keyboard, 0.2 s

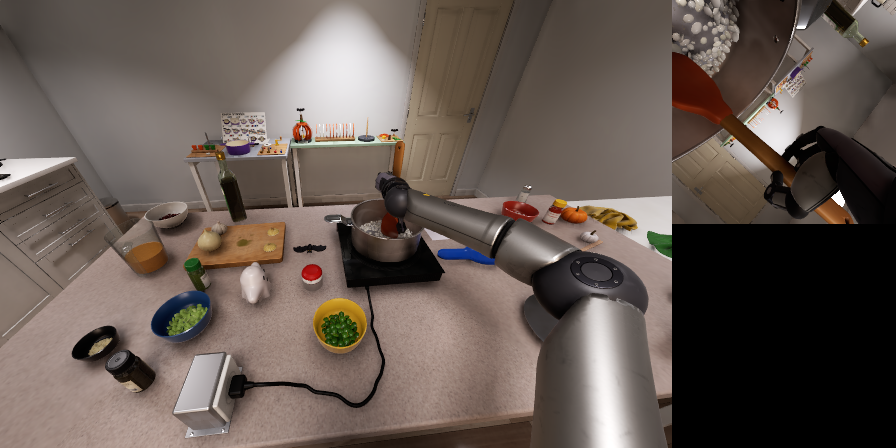R 179 285 613, 65 18 74, -75 1 66, 7, tips 14 25 91, 15 52 91, 5 38 53, -8 37 47. Base. Head -6 35. Camera 1465, 0 58 81, 100 0 0

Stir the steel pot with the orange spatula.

> d3 s9 x7
